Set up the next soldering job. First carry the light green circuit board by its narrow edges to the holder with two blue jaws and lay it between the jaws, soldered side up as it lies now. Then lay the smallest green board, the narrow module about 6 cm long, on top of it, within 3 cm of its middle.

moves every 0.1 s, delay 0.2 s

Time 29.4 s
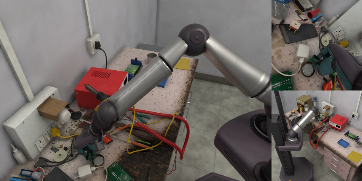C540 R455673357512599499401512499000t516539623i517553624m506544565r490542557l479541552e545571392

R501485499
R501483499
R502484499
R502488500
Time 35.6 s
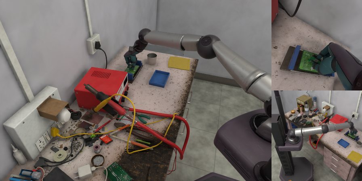C540 R492669505511599493420513558000t516539624i516553625m506544565r490542557l479541552e576600436

Rt500486500i499515500m500501504r500500503l500500503
Rm500500504r500499504l500500503
Rm500501504l500500503
Rt500498501m500500502r500500502l501498504
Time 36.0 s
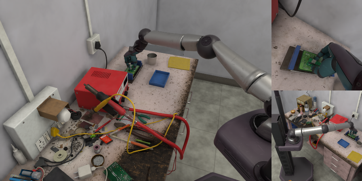C540 R492669505511599493420513558013t515527624i516566625m506545567r490542560l478541554e576600436

Rm500500502r500500502
R501498499m500500502r500500502
Rr500500502l500500501
R500498499m500500502r500500502l500500501
R500498500
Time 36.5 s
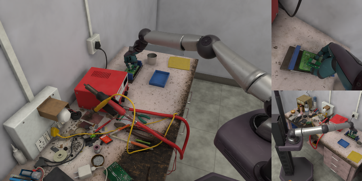C540 R492669505511599493420513558019t515524625i515570625m506545571r490541563l479539559e575600436

R499499501r500499501
R499498501m500499501r500499501
R499499501
R499498501m500499501
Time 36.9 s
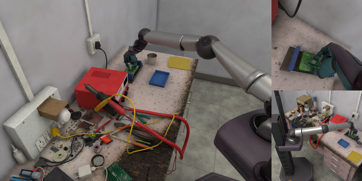C540 R492669505511599493420513558019t515524625i515570625m507545573r490541565l479539560e575601435

R499499501
R499498501
R500495500
R500489500
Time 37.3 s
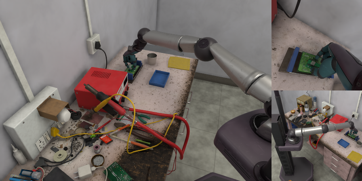C540 R491669506511599493420513558018t515524625i515570625m507543574r490540566l479539560e573603435

R501479499
R503470498500500501500
R508461495501500503500
R516455489502500504500e542453511
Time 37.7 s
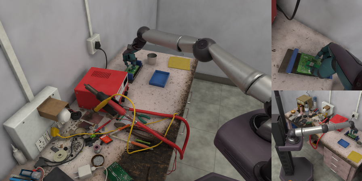C540 R490666506511599493420513558018t515524625i515570625m507543574r490540566l479539560e571602434

R523451485504500506500
R526451482504500506500
R525455482504500506500
R522461483503500505500
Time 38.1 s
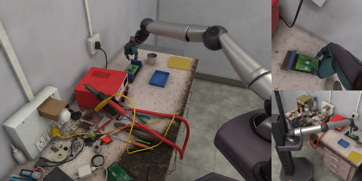C540 R494653504507600495419508558018t515524625i515570625m507543574r490540566l479539560e583588437

R517471487502500504500
R511483492
R505492496
hold
